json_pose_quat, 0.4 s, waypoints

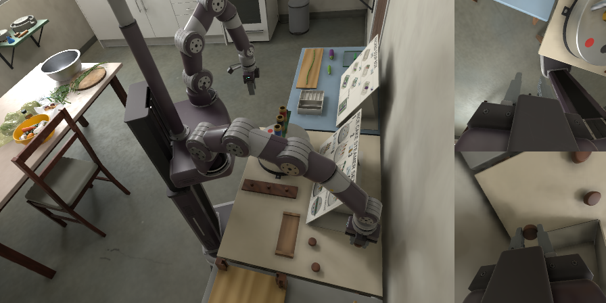R 489 -487 85, 1 -1 -100, -83 56 -1, 29. L 292 304 228, 0 0 -100, -32 -95 0, 36. Base. Camera 182 -858 1116, -6 67 -74, 97 -14 -21
{"right": {"position": [0.489, -0.487, 0.085], "rotation": [0.002, -0.471, 0.882, -0.004], "gripper": 0.029}, "left": {"position": [0.292, 0.304, 0.228], "rotation": [0.002, 0.987, -0.160, -0.001], "gripper": 0.036}, "base": [0.000, 0.000, 0.000]}

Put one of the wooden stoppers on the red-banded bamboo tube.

{"right": {"position": [0.461, -0.483, 0.225], "rotation": [-0.003, -0.519, 0.855, 0.002], "gripper": 0.000}, "left": {"position": [0.291, 0.304, 0.228], "rotation": [0.003, 0.987, -0.160, 0.000]}}
